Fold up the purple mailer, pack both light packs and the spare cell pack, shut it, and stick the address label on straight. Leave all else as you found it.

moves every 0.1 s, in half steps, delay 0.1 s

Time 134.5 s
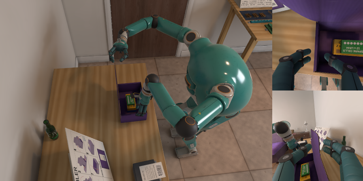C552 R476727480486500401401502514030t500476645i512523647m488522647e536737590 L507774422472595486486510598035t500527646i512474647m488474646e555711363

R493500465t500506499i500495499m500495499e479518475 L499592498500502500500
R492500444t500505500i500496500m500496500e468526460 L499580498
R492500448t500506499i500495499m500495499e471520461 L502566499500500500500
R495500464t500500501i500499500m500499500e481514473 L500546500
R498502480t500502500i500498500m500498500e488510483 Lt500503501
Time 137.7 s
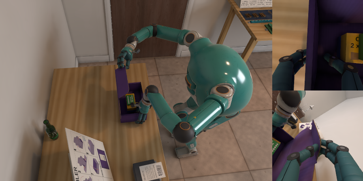C552 R484733470476501403462408508000t500495643i512511646m488508646e536754586 L507790422470595489487508599034t500525644i512474647m488474646e554720362

R494540500525504578500i500481491m500488494
R489540497525504576500e508530493 Lt500518504
R484538497525500578500e506536485
R480538496525498578500e506542481
R473534496523500577500t500516491i500483493m500490495e503540476
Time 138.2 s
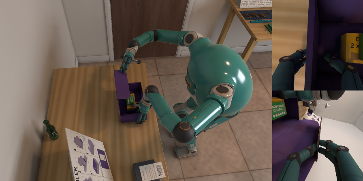C552 R484742470473503404533406488000t500493644i512509645m488507645e539764584 L507790422470595488487508599034t500525644i512474647m488474646e554720362

R475526495519500565500
R482518497513500540500
R493506498504500505500t500510495i500489496m500495498
R504492501491502465500t500502499i500498499m500499500
R513482502483504436500t500499500i500501500m500501500
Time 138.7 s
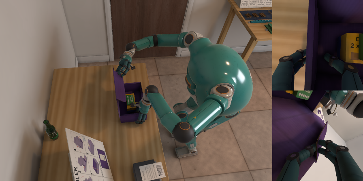C552 R480747469473503404570432478000t500492644i512509645m488507645e539771579 L507790422470595489487508599034t500525644i512474647m488474646e554720362

R512476505480504425500t500498500i500503500m500503500e497452528
R510476511479502429500t500500499i500501500m500500499e501456529 L501512497t500517504
R511480526483502440500t500499500i500501500m500501500 L502468499e496476508
R514484542488502456500t500493500i500505500m500506500 L501424502e504456507
R518486555491500471500t500487501i500512500m500513500 L500394500497498499500t500498500e511446503
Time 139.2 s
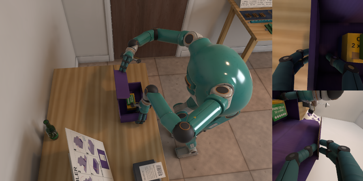C552 R484740473472504404513401492004t500490644i512513646m488510646e542759589 L507785422472595487487509599048t500539648i512474647m488474646e554715363

R516490556496498482500t500488501i500513500m500513501 L503398491505490496500t500498498i500503500m500503500e521454493
R505486547500500487500t500492501i500507501m500508501 L504416473517474494500t500496497e534466481
R493488536506502481500t500496500i500502501 L505430458527460493500t500492498e546478468
R487492523514504464500t500498500 L506440454531454492500m500501500e553486462
R484494516519506450500i500499500 L507442451533450491500t500492499i500506499m500505499e555488463
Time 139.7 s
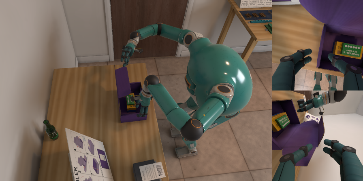C552 R485737485472508404496400493029t500477645i512524647m488522646e547755596 L508763417477597493470499595042t500536646i512477647m488477646e562707358

R481500513521508443500 L507446449535448491500t500496500i500500499m500500501
R481502513523512440500 L503446451535446491500t500495500i500499500m500499500
R482502510523514442500 L499448452536446488500t500495500
R483502507521514447500 L492454456536448486500t500494498i500504499m500504498
R483504507520518451500 L482462464534448487500t500498500i500499500m500499500
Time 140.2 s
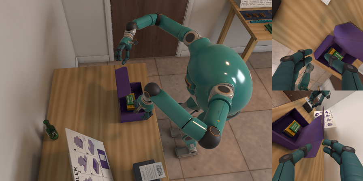C552 R481737489476540411446418478029t500476645i512523647m488522646e542735595 L509748404483597516428477565032t500526645i512478646m488477646e577705349

R485504505522520453500 L472470473532450488500m500499500
R485502505523522455500 L465478482532454488500m500498501
R485502505524526457500 L455486490531456486500
R485504505524528458500 L442494498529456484500
R485504505524528458500 L435500502530456484500e467506515
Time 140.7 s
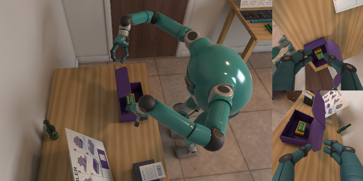C552 R477739491484565426413455479029t500476645i512523647m488522646e533726586 L501740397483591539405474517030t500524645i512477646m488477646e578707348

R483504506524530458500 L430502504532454483500e466506517
R487502504520526466500 L440500503527460487500
R492502502513514481500 L466500500515478493500
L492500501504494499500
L501500502
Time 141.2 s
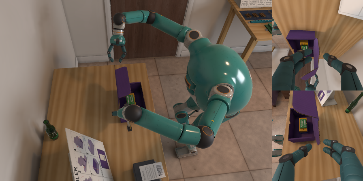C552 R473740493493582443401487495029t500476645i512523647m488522646e526719576 L486740398478582553403488478030t500524645i512477646m488477647e570708352

hold
R497500499499500498500 L497500499
R491498497500502494500 L491500499501500496500
R487508492501502491500t500501500i500499500 L487508506501500491500t500499500m500501500
R491532478t500506498i500496499m500496499 L486532521t500494498i500504499m500504499
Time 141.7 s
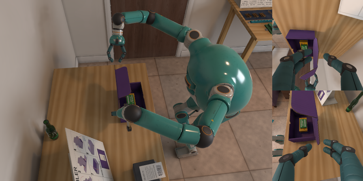C552 R472740493495582443401490496029t500476645i512523647m488522646e525719573 L485740398479582553403490478030t500524645i512477646m488477647e568709353

R494548468t500504500i500495500m500496500 L488548529t500496500i500504500m500504500
R496544470t500503499i500497499m500497499e492514490 L490544526t500496499i500503499m500503499
R499530477t500499501i500499500m500500501 L494530519t500501501i500500501m500500501
R500516487t500503501i500496501m500497501 L497518511t500497501i500503501m500504501
R501508496i500497501 L498508507
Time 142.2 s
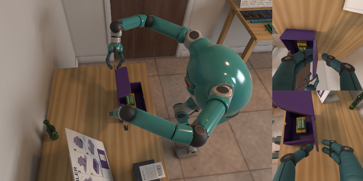C552 R471749486496583444400492496022t500480645i512519646m488519646e523723570 L483749404481582553403492478022t500520645i512480646m488481646e565712354

Rt500504500i500496500m500495500 Lt500496500i500505500m500505500
Rm500497500 Lt500495500i500506500m500505500
Rt500505499i500496499m500496499 Lt500496499i500503499m500504499
Rt500501500i500498500m500498500 Lt500499500i500502500
Rt500503499i500497499m500497499 Lt500499500i500502500m500501500
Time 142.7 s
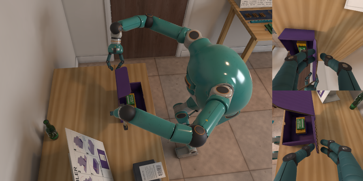C552 R471750486496583444400492496013t500485645i512515646m488515647e523723570 L482750405481582553403491478011t500514645i512486647m488486647e565712354

Rt500500501i500499500m500499500
Rt500504499i500497499m500497499
Rt500500501i500500501m500499501 Lm500501500
Rt500502499i500499500m500499500 Lt500495498i500504498m500505498
Rt500506498i500496499m500495499 Lt500490496i500508497m500509497
Rt500500501i500499500m500499500 Lt500486493i500512495m500512495
Rt500504499i500497499m500496499 Lt500489495
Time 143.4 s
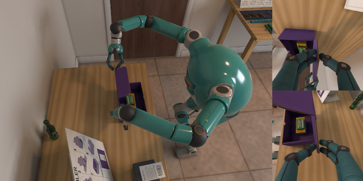C552 R471750486496583444400492496003t500490644i512511646m488510646e523723570 L482750405481582553403491478000t500509643i512491645m488491646e565712354

Rt500508496i500494497m500493497 Li500508497
Rt500513494i500490496m500489496
Rt500511495i500492497m500491496
Rm500491496
Rm500491496
R504500501501510496500i500492497 L504500501499492498500
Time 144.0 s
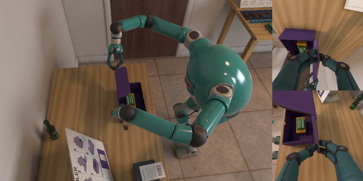C552 R471750486496583444400492495000t500492644i512508645m488508645e523723570 L482750405481582553403491478000t500508643i512492645m488492645e565712354

R515498499502532487500t500511495 L516500503500470487500
R522498497502548480500 L523498507502450480500
R527498493501556479500 L525498513505442477500
R526498489500558479500i500494498m500489495 L525498517508440479500e528476489
R527496485496558482500 L524498524507442483500
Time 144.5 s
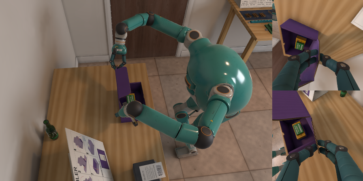C552 R476750485487585448405505532000t500493644i512506644m488510646e525721573 L487750406474584547417505444000t500508643i512494645m488491645e570710352

R529498480493556485500 L524498528508442487500
R528500476494556487500 L521500531511442488500
R524500477493548492500t500506497i500496498m500493497 L516502530508450493500t500494498i500503499m500505498
R520502483495528504500t500501500i500499500m500499500 L511502526501470504500t500499500i500501500m500501500
R518502490498508513500t500499500i500501500m500502501 L510502524497494511500t500502500i500499500m500498500
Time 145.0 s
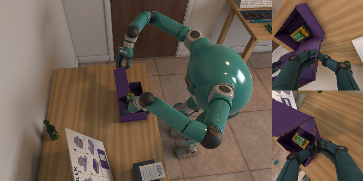C552 R482749481472584453432517571000t500492644i512508645m488509645e527716575 L492749413460584537455517412000t500508643i512492645m488492645e577705349

R519502487501492515500t500498500i500502500m500503501 L510504524497510516500t500502500i500499499m500497500
R522502482499480515500t500500499i500500499m500501500e508496510 L508504525497518516500t500500499i500501499m500499500
R522502482497474516500t500499499i500500499m500502499e508502512 L507502523499524517500t500500499i500500499m500498500e509504495
R520502485494472515500t500493500i500503499m500506500 L507502523501530516500t500506501i500494500m500493501
R514502485492468513500t500489501i500506500m500508501 L507500521504534513500t500509501i500492500m500492501
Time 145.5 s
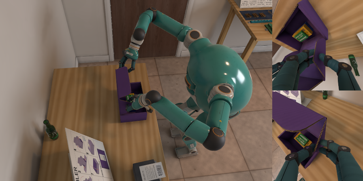C552 R487749478466578448422508562006t500489644i512515646m488511645e528716578 L494749418453578540443508418007t500513644i512488646m488490645e579705348

R510504486492466509500t500489501i500504500m500507501 L508502518508534510500t500510501i500490500m500491501
R506502487491466505500t500488501i500505500m500507501 L506502513509534508500t500510501i500490500m500493501
R503500497494466502500t500492500i500505499m500507500 L504500505506534504500t500510501m500493500
R498498513503470495500t500496500i500504499 L503498489499530496500t500508501i500497501
R498490526510476491500t500497500i500505499m500507500 L505490477492522490500t500509500i500496500m500493500
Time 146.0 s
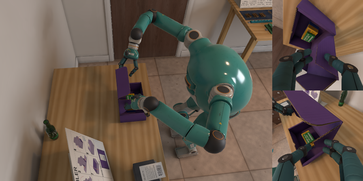C552 R490750476480574435407506537033t500474645i512526646m488522646e530720581 L497749421462573557421507439034t500528645i512475646m488478646e581708346

R502474533i500504500m500505500 L512474471494512494500i500497500
R508456537t500496500i500505500m500506500 L518456465t500507500i500495500m500494500
R512440549 L524440457t500503500
R507446548499492503500t500496500i500502500m500503500e528478529 L519446454503510501500i500497500m500496500
R493478536496474506500i500499500m500502500 L502478460506530504500t500496500i500498500
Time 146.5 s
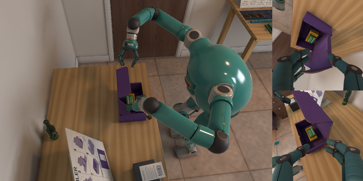C552 R492738488488576436404508527045t500469645i512533646m488530646e535716586 L502738410471576558415508447050t500537646i512470646m488470646e585707345

R478504522492460507500t500498500i500499500m500502500 L486504464508546510500i500498500m500498500
R473516515490456508500m500502500 L479516469508552512500i500498500
R476514516490454509500t500498500i500501500m500502500 L481514468508554512500t500499500i500498500m500498500
R476514518490454509500m500502500 L484512470506554513500i500498500e443516525
R467516515490464508500 L474514471506542511500
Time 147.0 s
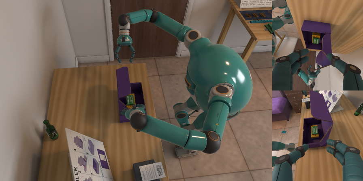C552 R486740492507571430400502491048t500467645i512532646m488532646e532722584 L499740402492570571401502487049t500534646i512468646m488468646e577711347

R447520511496490506500 L451518474502512506500
R444518508501510502500 L445520480499492503500
R467510502 L467512490498490501500
hold
hold
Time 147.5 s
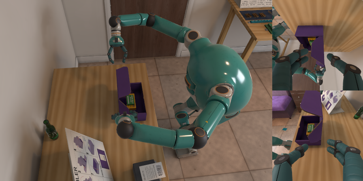C552 R476744495510569428401499486049t500466645i512533646m488533646e528726579 L489744397495569572400499495049t500534646i512467646m488468646e566714353

hold
R506500500502504499500 L490498495499504498500
R511504494501506497500 L480502496499506498500
R496522476e496502493 L471522516499504498500
R480542458500498500500 L469542535500504500500
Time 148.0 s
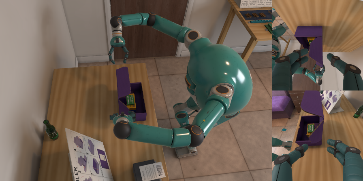C552 R477745493508569428401500488049t500466645i512533646m488533646e528726580 L487744397498569572400500497049t500534646i512467646m488468646e562714356

R482546445498490501500 L475548546500508500500
R492542444496482499500 L486542549502514499500
R502526447491476497500 L498526553508524499500
R507512449486474496500 L503510554515530499500
R504500453486480496500 L501498548516524499500
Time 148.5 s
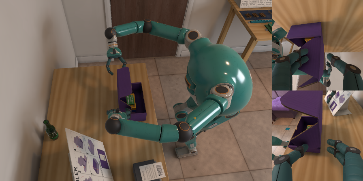C552 R475754479520566427404501474050t500466645i512533646m488533646e521732568 L483754410509566574401500512049t500534646i512467646m488467646e553720363

R498492461486490496500 L497492543516512497500t500499500
R501492470487498498500t500504500i500498500m500497500 L499492536514502498500i500501500m500501500
R505498477489504497500t500509498i500494499m500494499 L503496528512496498500t500497500i500503500m500504500
R506500481491514497500t500516497i500489499m500489498 L504502520510488499500t500495499i500504500
R506500485491522497500t500516496i500488498m500487498 L503502516510478499500t500495499
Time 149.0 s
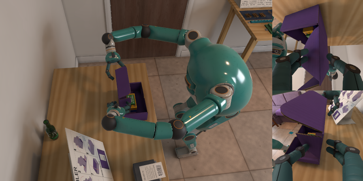C552 R476753470524555420404500471037t500473644i512528645m488528646e519737561 L483753420514555582401500516046t500531645i512469646m488468646e549725367

R503500491489526497500t500508498i500493499m500493499e519510544 L502502512510474497500t500496499
R501502491491524497500t500505499i500493499m500494499 L500502513510474497500t500495499i500504499m500505499e534498464
R501502491491522499500t500505500i500493500m500494500 L497502511508476499500
R501500489492522501500t500506499i500494499m500494499 L497500509508478499500t500496500i500504500m500505500
R501502489496518499500t500508498i500494499m500493499 L498502507506472500500i500503500m500504500
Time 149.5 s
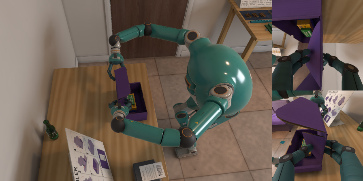C552 R476753467506548412400500493021t500481643i512520645m488520645e523740571 L482753423495548588400500494035t500525644i512474646m488472646e558725357

R499500492497514499500t500509497i500493498m500492498 L499502504503468501500t500498500i500503500m500504500
R498500492t500509497i500493498m500491498 L497502505500478500500t500497500i500503500m500504500
R498502492500504500500t500509497i500492498m500491498 L496502506i500503500m500504500
R498502492t500509498m500491498 L494500508t500497500i500503500
R498500492t500506498i500495499m500494498 L496500508t500497500i500503500m500503500
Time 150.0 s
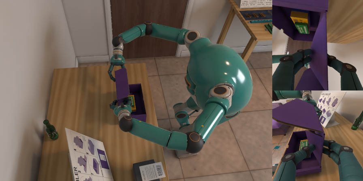C552 R476754465500547412400500500010t500487642i512514644m488514644e524739572 L481753425481547586402500479027t500521644i512478646m488477646e564724353

Rt500508498i500494499m500493498 L497500505i500503500m500503500
R501500496 L499500504t500496499i500503499m500504499
Rt500506498i500496499m500494499 Lt500495499i500504499m500505499
Rt500506498i500496499 Lt500495498i500504499m500505499
Rt500505498i500497499 Lt500495498i500504499m500506499
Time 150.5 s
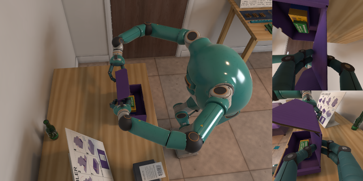C552 R475754465500547412400500500006t500489642i512512644m488512644e524739571 L481753426481547586402500479020t500517644i512482645m488480645e563724353

Rt500508497i500495499m500493498 Lt500494498i500504499m500506499
Ri500495499 Lt500494499i500504499m500506499
Rm500493498 Li500504499m500506499
Rt500508497i500495499m500493498 Lt500495499i500504499m500506499
Lt500494498i500505499m500507498
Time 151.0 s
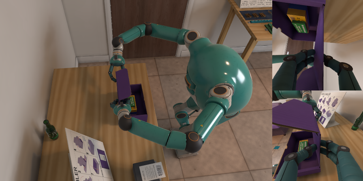C552 R475754464500547412400500500002t500491642i512510644m488510644e523739571 L481753426481547586402500479010t500512643i512487644m488485645e563724353

Rt500508497 Lt500493498i500507499m500508498
R502500499499500504500t500509496m500493498 L504500501499500504500t500492497i500507498
R518506503497500524500i500495498 L520504504498500526500t500491497i500508498m500509498
R537510505494500546500m500492498 L537510505495500548500t500490496i500508497m500509497
R549518507493500557500t500511495i500493497m500491497 L548516505493500557500t500488496i500509497m500509497
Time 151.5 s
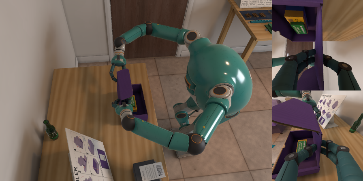C552 R478754465494545411401487500001t500491643i512510644m488510644e525740573 L484753426475545586403487479006t500511643i512489645m488487645e566724351

R546524506492500559500t500512494i500491497m500489496 L546522506493498557500t500487494i500510496m500510496
R540532506492500559500t500514493i500489496m500488495e536506545 L542530505491498557500t500486494i500511496m500511496
R537538505494500559500e534506541 L541536503492500559500t500485493i500512495m500512495
R533544504493500557500t500514493m500488495e530530528 L537540503492500559500
R528542503494500552500m500487495e533568519 L528538501493500555500t500484492i500512495m500513495
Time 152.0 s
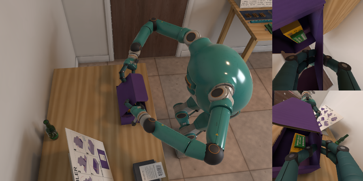C552 R489759466473529408423437503000t500492643i512509645m488510645e535742587 L496758428453532583425437482006t500511643i512489644m488488645e584728342

R516524503498500526500e520544508 L513522502496500527500e520524491
R497502499500500494500t500511495i500492497m500489496e497492499 L496500499501500496500t500486494i500511496m500512495e494486500
R484488497504500473500t500504498i500497499m500495498e484460495 L482486497505500475500t500490496i500507497m500509496
R480484498506500467500t500499500i500501500m500500499e479458488 L480482496505500465500t500493498i500505499m500507498
R484486501505500469500t500498500i500502500m500502500 L484484495504500467500t500497499i500502499m500503499
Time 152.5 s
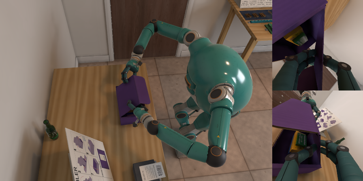C552 R491760466472527408426433503002t500491643i512509645m488511645e537746589 L497760428451529582429432482006t500511644i512489645m488487646e587731340

R491490505504500473500t500501500i500500499m500499500 L489488493502500474500t500500499i500500499m500499500
R496490514502500480500t500500499i500500499m500500499 L498490486502500480500t500501499i500498499m500499499
R502488520502500487500t500499499i500502499m500501499 L508488479502500487500t500499499i500501499m500501499
R509488533t500491500i500508500m500507499 L515486470t500499499i500499500m500500499
R515486539t500492501i500506501m500505500 L522486465t500502500i500496501m500497500
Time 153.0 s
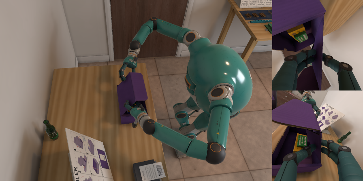C552 R489757470478534409415448501011t500487643i512514645m488515646e536741589 L496756424458536583417448481011t500514644i512488644m488485646e585725341

R519484546t500487501i500512501m500510500 L527484460t500510500i500488501m500490500
R520484550t500493501i500508501m500505501 L529482455t500508501i500491502m500494501
R519484553t500493501i500507501m500507501 L530482450t500514500i500487501m500489500
R516484549m500504501 L527482453t500511501i500493501m500491500
R511490532 L517488469m500495500
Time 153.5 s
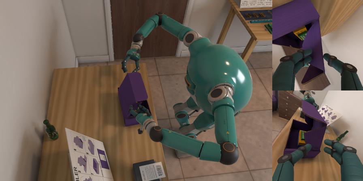C552 R494753483477534409415448502034t500474645i512526646m488525646e546737598 L504752412458537583417448481035t500527645i512475646m488474646e596720339

R504496511 Lt500501500i500499500m500500501
Rt500499500 Lt500497500m500502500
Lm500502500
hold
R499498498501498502500t500496500i500504500m500503500 L499498498t500497500i500503500m500503500
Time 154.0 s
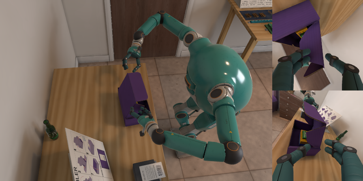C552 R495752486478534409415448502037t500472645i512527647m488527647e550736601 L505751410458536583417448481039t500529645i512473646m488472647e600717339

R500490494508488512500t500495500i500505500m500505500 L493490479497504505500t500498500i500502500m500502500
R500478487517478526500e475494483 L483482459491510511500t500492498i500507499m500507499
R503472482521472533500 L445486467483520520500t500499500i500501500m500501500
R503472482524472534500 L406494490479528526500t500491498i500507498m500507498e394548524
R501474483524472534500i500501500 L391502506476532529500t500501501i500500501m500500501e372542540
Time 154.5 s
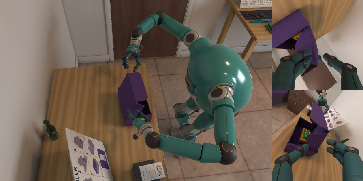C552 R496747483486542410428434481047t500467645i512531647m488531647e545735598 L497748404463539584422438495030t500524645i512477646m488477646e595720339

R501472485524472534500 L395506513474532531500t500495499i500504499m500504499e372534554
R503470482524472534500 L411518518474532531500t500503501i500498501m500498501
R503470482524470534500 L431536527474532531500
R502468480524470536500 L454550534476532531500
R503470478527468538500 L474568544478534530500t500502501
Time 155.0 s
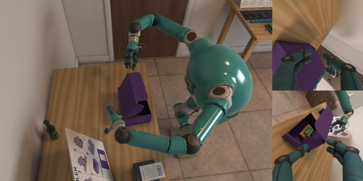C552 R496740479493558419462423449047t500467645i512532647m488532647e535732589 L473754408477551583446422533028t500523645i512478646m488478646e563730353

R505470477527466538500 L493582551480534530500
R505472477524466536500 L506592557480534530500
R503478478524468534500 L508594558480534530500
R505480475523468532500 L512590557481534527500
R505482475523468531500 L521560539487522517500
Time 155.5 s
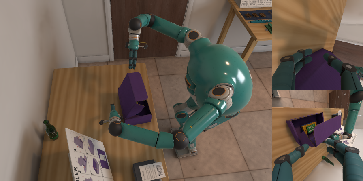C552 R497733473493573432508433426047t500467645i512532647m488532647e526725575 L473778423489562578484422560030t500524646i512478646m488477647e553739363

R505484475519468527500 L533522519
R505486475519468525500 L533502506
R505490475520468523500 L525500505500500500500
R505494475519468521500 L514500504
R504498473517470520500e489474459
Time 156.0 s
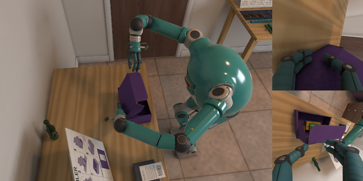C552 R498729466493584446546454424047t500467645i512532647m488532647e520718562 L480783427491565576492424564030t500524646i512478646m488477647e556742360

R503498472519466519500
R505498469521462520500
R506500467521460520500
R506498467521460520500
R507498468523460518500
